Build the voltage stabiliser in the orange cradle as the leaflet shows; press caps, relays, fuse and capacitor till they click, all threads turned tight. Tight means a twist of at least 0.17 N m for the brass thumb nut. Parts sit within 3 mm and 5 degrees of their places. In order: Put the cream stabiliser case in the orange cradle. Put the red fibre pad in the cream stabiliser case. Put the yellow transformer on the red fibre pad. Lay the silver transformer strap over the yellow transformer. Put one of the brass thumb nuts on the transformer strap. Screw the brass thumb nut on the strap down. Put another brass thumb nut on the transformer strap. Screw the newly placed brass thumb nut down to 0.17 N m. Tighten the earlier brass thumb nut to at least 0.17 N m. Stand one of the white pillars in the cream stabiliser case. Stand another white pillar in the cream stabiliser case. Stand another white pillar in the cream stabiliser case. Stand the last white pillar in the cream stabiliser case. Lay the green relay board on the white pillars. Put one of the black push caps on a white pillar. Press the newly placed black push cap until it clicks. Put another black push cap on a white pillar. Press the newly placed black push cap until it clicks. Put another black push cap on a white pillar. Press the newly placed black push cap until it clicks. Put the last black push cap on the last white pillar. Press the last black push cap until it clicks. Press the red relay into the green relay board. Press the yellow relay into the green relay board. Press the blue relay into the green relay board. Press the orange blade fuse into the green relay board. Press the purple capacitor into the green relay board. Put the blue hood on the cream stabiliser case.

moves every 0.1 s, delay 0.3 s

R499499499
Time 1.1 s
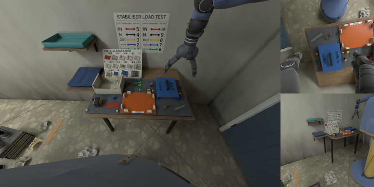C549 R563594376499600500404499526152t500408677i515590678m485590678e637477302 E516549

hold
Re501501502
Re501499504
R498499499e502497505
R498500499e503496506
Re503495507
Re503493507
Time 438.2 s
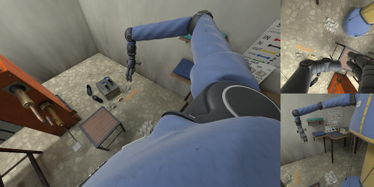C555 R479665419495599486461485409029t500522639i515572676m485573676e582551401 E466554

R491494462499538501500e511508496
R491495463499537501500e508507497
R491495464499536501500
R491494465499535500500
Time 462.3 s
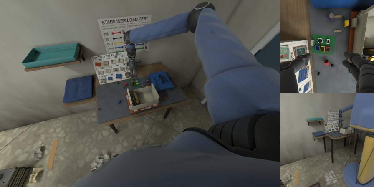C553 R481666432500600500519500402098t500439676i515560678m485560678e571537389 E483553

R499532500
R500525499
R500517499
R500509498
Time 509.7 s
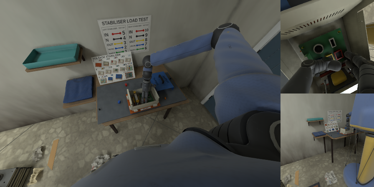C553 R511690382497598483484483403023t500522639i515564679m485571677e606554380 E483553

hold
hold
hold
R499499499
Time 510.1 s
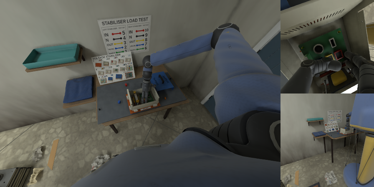C553 R511690382497598483484482403023t500522639i515564679m485571677e606554380 E483553

R499498499
R499498498
hold
hold
R499500499
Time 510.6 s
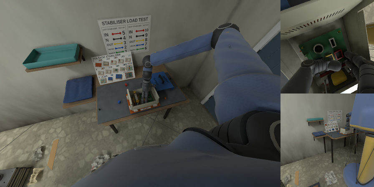C553 R511690382497598483484482403023t500521639i515564679m485571677e606554380 E483553

R499501499
hold
R499500498
hold
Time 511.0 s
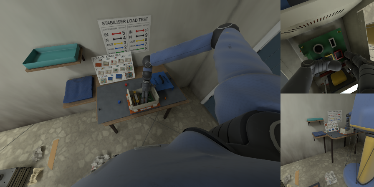C553 R511690382497598483484483403023t500522639i515563679m485571677e606554380 E483553

hold
Rt500500502i500506498m500493501
R500499499t500500503i500509497m500489501
R500499499499500500500t500500502i500511497m500486502
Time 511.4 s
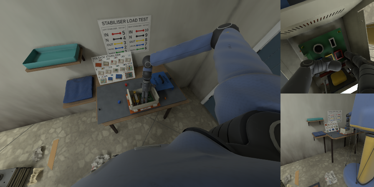C553 R511690382497598483484482403023t500522639i515563679m485571677e606554380 E483553

R500500499497499500500t500500498i500510498m500488501
Ri500505500m500496501
R499500499499500500500i500497502m500505500
Ri500493502m500509499
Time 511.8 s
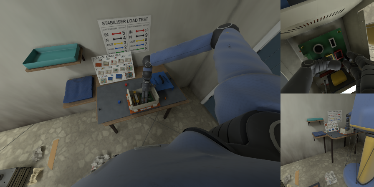C553 R511690382497598481484481403021t500522641i515571676m485559679e606554380 E483553

R500498499i500491502m500510499
Ri500487501m500514497
Rt500500501i500484501m500516497
Rt500500502i500485501m500516497
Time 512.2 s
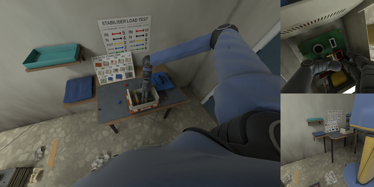C553 R511690382497598479485479403022t500522639i515572677m485561679e606554380 E483553

Rt500500502i500494500m500513497
Rt500500502i500506500m500503499
Rt500500501i500514499m500493502
R499499499t500500498i500515499m500489503
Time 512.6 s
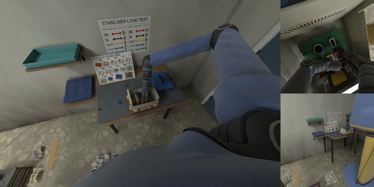C553 R511690382497598479485479403022t500522640i515557679m485576676e606554380 E483553

Rt500500497i500512498m500484503
Ri500509498m500482502
R499497499501499500500i500506498m500482502
R499494499502499500500i500500499m500485501
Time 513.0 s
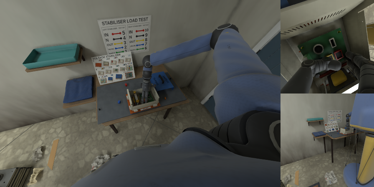C553 R511690382497598479485479403027t500522640i515568678m485574677e606554380 E483553

R498489498503500499500t500500501i500493501m500497501
R499486498504500499500m500508499
R499487499504500499500t500500502m500512499
R499492498t500500502
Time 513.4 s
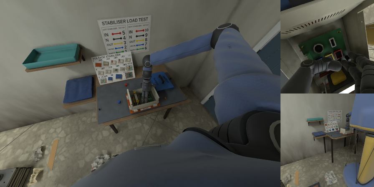C553 R511689382497598481485481403019t500522639i515573676m485554679e606554380 E483553

Rt500500502m500505499
Rt500500501
Rt500500498i500506500m500491500
Rm500491500
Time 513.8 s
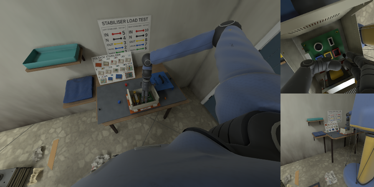C553 R511685382498599485485485402022t500522641i515568678m485565678e607551380 E483553

Ri500506500
Rt500500499i500506500
Ri500505500
Rt500500501i500504500
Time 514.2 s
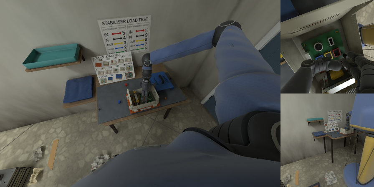C553 R511685382498599485485485402021t500522639i515572678m485558678e607551380 E483553

hold
Rt500500502
Rt500500502
Rt500500502
hold
Rt500500497
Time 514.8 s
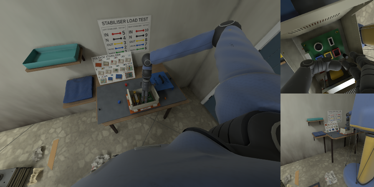C553 R511685382498599485485485402023t500522641i515578678m485557678e607551380 E483553

Rt500499497
R499498499
R497496501502501503500t500500499
R495494505503502507500
R495496506503502509500t500500501
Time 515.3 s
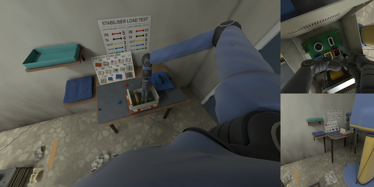C553 R511685382498599485485485402024t500521639i515578678m485557678e607551380 E483553

R495500506503501509500t500500501
R496503504502501506500t500500502
R498505502t500500502
R499505502501500501500t500500502
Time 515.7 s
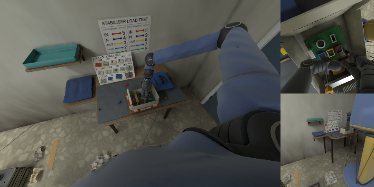C553 R509684384489599489484487402024t500522639i515578678m485557678e612552377 E483553

R500505502t500500501
R500507501t500500497i500495502
R500508501t500500497i500490504
Ri500487504
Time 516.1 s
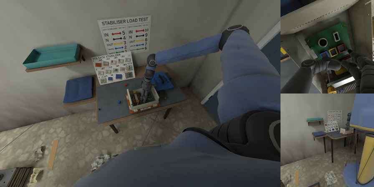C553 R508686386485598490484487402026t500521642i515582677m485557678e616554376 E483553

R500505499i500485504
Ri500483504
Rt500500501i500482504
Rt500500502i500482504
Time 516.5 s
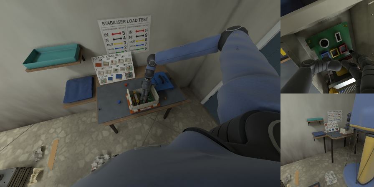C553 R508687387484598487484485402027t500522639i515585676m485557678e615555376 E483553

R500500498t500500503i500482504
R499495496t500500505
R499488495t500500505i500483504
R499481496i500483503e505489498
R499470498t500500498i500491502e506482497
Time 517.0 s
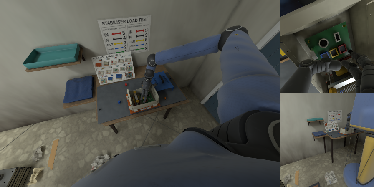C553 R508687386484598487484485402025t500522642i515582677m485557678e615555376 E483553

R499459498i500506499
R501455499t500500498i500511498
R502458501500499500500i500511498
R507465507499498499500t500500499
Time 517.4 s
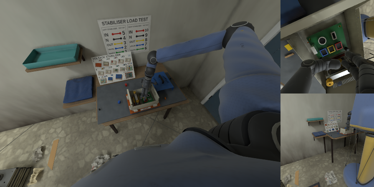C553 R508677385484598490484488402017t500522644i515566680m485557678e617551375 E483553

R512472513499496499500t500500497e508483494
R519481522499494498500e507486495
R527490529500492498500t500500497i500501500e509491494
R532495536500491498500e507494495
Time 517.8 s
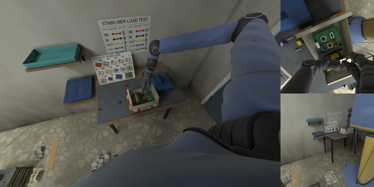C553 R510661388484598490486488402023t500522642i515577678m485557678e621542373 E483553

R535498538500490498500e505496496
R536498539500490497500t500500501e503497498
R537498539501490497500e500495499
R537498539501489497500t500500502
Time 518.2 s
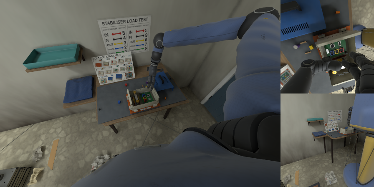C553 R523658401488598488498487401023t500522639i515578678m485557678e625538370 E483553

R536498539501489497500t500500502
R536499539502490497500t500500502
R536499540502490497500t500500501
R537498540502489497500t500500498e489495506
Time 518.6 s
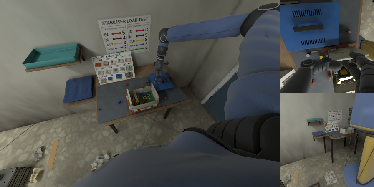C553 R539657418493599486513487402023t500522641i515578678m485557678e626535369 E483553

R536498539502489497500t500499497e487494507
R536498539502490497500e486498508
R537500540502489497500e484500509
R536506539502489497500e479503512
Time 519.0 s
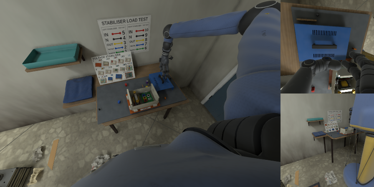C553 R555657435497599486528487405023t500522641i515578678m485557678e623533370 E483553

R535512538502490497500
R530521533502491497500t500501501
R526529528502492498500
R519538521502494498500t500501502
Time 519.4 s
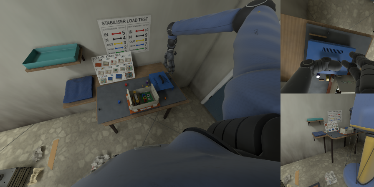C553 R571659452502599487542487410024t500521639i515578678m485557678e617532373 E483553

R514545515502496498500t500500502
R507543508502498499500t500500501e488540508
R503535503t500500498
R501527499
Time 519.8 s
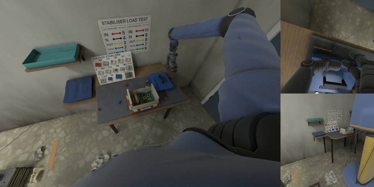C553 R581673463505599488551487415023t500522641i515578678m485557678e609539378 E483553

R499517499
R498509498501499500500
hold
hold
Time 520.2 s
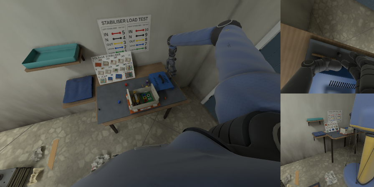C553 R583687465506599489552487415023t500522639i515578678m485557678e606550380 E483553

R500498498t500500501
Rt500500502
Rt500500502
Rt500500502
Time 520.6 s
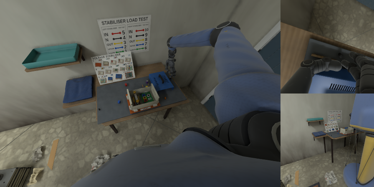C553 R583689465506599489552488416023t500522639i515578678m485557678e606552380 E483553

Rt500500501
Rt500500498
Rt500499497
hold
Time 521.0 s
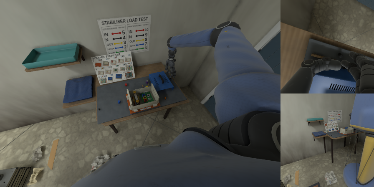C553 R583689465506599490552488416023t500522640i515578678m485557678e606552380 E483553

Rt500500499
Ri500493500m500510500
hold
Rt500500501i500493500
Rt500500502i500493500
Rt500500502
Rt500500502
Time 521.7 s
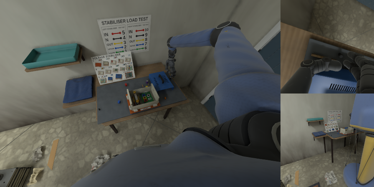C553 R583689465506599490552488416024t500522639i515572678m485565678e606552380 E483553

Rt500500501
Rt500500498
hold
hold
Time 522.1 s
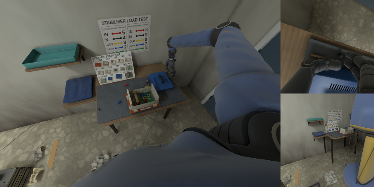C553 R583689465506599490552488416022t500522640i515567678m485567678e606552380 E483553

hold
R497500501
R494503504
R494506505500500499500t500500501
R496507504t500500502
R497507501t500500502
R499505500t500500502
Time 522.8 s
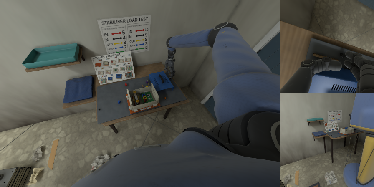C553 R582690466506599489552488416022t500522639i515567678m485567678e604553381 E483553

R500505498t500500501
R499506498t500500498
R499507498
R499508498m500499501
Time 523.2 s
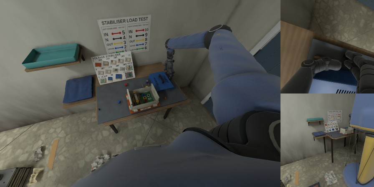C553 R581694467507599489552487416022t500522642i515567678m485567678e600556382 E483553

Rt500500499
Ri500498500m500498501
R500501499i500497500m500497501
Rt500500501
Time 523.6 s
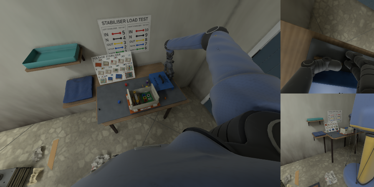C553 R581696467507599488552486416023t500522639i515567678m485567678e598558383 E483553

Rt500500502i500498501m500496500
R499498499t500500502
R499494499t500500502i500499501
R499491499t500500501i500500501
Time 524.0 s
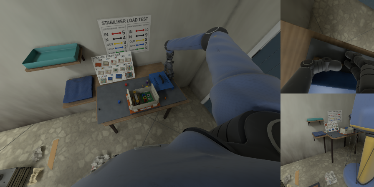C553 R581697467507599488552486416022t500522640i515566678m485567678e598559383 E483553

R500491498t500500497i500501500m500500499
Rt500499497i500503499m500503499
Ri500504498m500505499
hold
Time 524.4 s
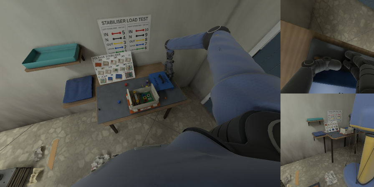C553 R581695467507599489552487416020t500522642i515565679m485564678e599557382 E483553

R499497499
R499489499
R500478498
R500463498
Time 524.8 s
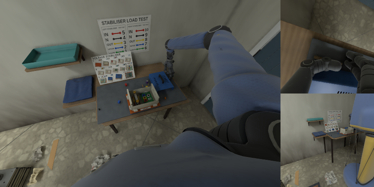C553 R581695467507599489552487416025t500521639i515569677m485568677e600557382 E483553

R500451498
R498446497
R497448495
R492452490499498500500e503475497
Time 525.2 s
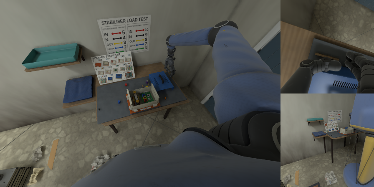C553 R581684467507599490552488416025t500521639i515569677m485568677e603551381 E483553

R488461483499496500500e505478496
R482471474499494499500e508481494
R476481466499493499500
R471489459499491499500
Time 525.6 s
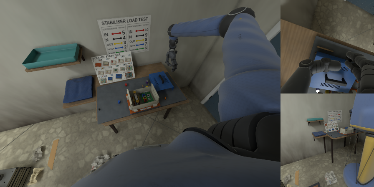C553 R579664464507599490554488417025t500521639i515569677m485568677e609539378 E483553

R469495456498490500500
R466498454498489500500
R466499453498489500500
R466499452498489500500e501497499
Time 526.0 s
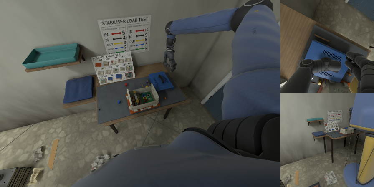C553 R569657450509599491563487424025t500521639i515569677m485568677e615531374 E483553

R466499453499489500500e497496501
R465499453499490500500
R466499453498490500500
R466499452498489499500
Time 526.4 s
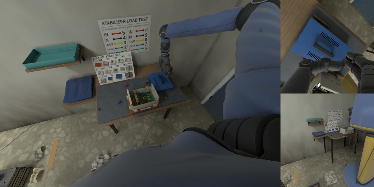C553 R555657431511599492575486435025t500521639i515569677m485568677e618529372 E483553

R467499454499489499500
R466500454499489500500e485498507
R467499454498490500500
R466499453498490500500e476489509
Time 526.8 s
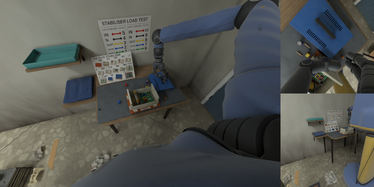C553 R540657412514599493584485448025t500521639i515569677m485568677e616528373 E483553

R466499453499489499500e470482510
R468498456499490499500e469487510
R471499460499491500500e474496509
R478503468499493500500
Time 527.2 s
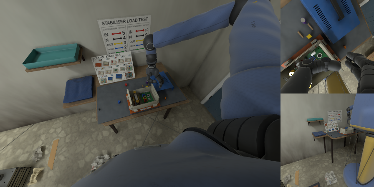C553 R526657393515599495591484462026t500521639i515569677m485569677e608525376 E483553

R484509476499495500500
R490518485499497500500
R494525492499498500500
R497531497
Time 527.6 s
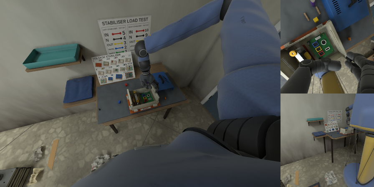C553 R516658378517599496595483473025t500521639i515569677m485569677e596521381 E483553

R499534498e499531505
R500535498e500533505
R500533498e499529504
R499526499e498520503
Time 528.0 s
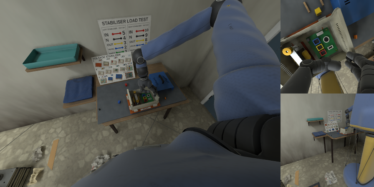C553 R514670375517598496595482476025t500521639i515569677m485569677e590528384 E483553

R500519499t500501506i500496502m500496502
R499507500t500501505i500494503m500494503
Rt500501500i500493503m500493503
Ri500495502
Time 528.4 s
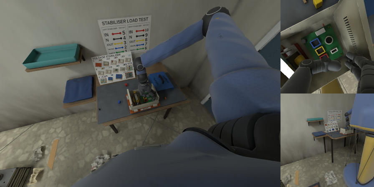C553 R514683375517598495595482476025t500521639i515569677m485569677e588540386 E483553

Ri500498500m500499500
Ri500503498m500504498
hold
hold
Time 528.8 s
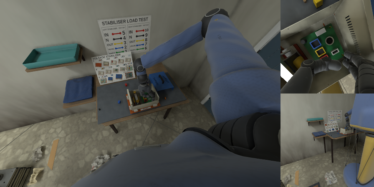C553 R514685375517598496595482476017t500522641i515562680m485562680e588541386 E483553

hold
R500500498
R500502498501500501500
R500502499501500502500
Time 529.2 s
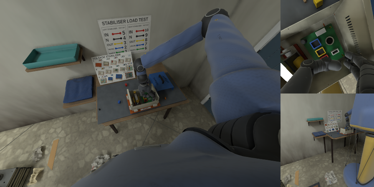C553 R514685375517598496595483476021t500522640i515565678m485565678e588541386 E483553

R499501499
R499501499
hold
R499501499
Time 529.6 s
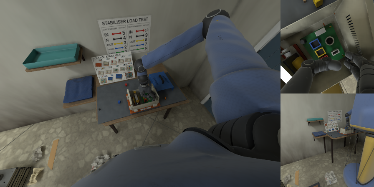C553 R514686375515599496596484475021t500522640i515565678m485566678e589542386 E483553

R499501499
R499502499
R499503499
R499504498
